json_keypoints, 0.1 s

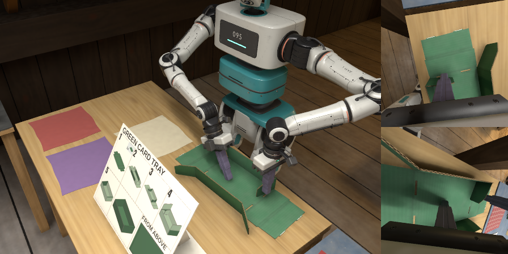R 376 233 16, -1 50 -86, -4 86 50, 0. L 337 380 42, 0 1 -100, 100 -4 0, 0. Base. Camera 1053 871 920, -50 -64 -59, -79 62 0
{"right": {"points": [377.3, 172.7, 119.4, 376.7, 224.4, 10.7, 376.0, 241.6, 20.7]}, "left": {"points": [336.9, 379.6, 162.2, 346.6, 379.9, 42.2, 326.6, 380.7, 42.3]}, "base": [0.0, 0.0, 0.000]}

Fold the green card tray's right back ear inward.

{"right": {"points": [374.7, 173.9, 105.5, 372.6, 223.7, -4.1, 372.0, 241.3, 5.8]}, "left": {"points": [335.7, 358.1, 161.3, 345.0, 358.0, 41.3, 325.0, 358.0, 41.4]}, "base": [0.1, -0.1, 0.000]}
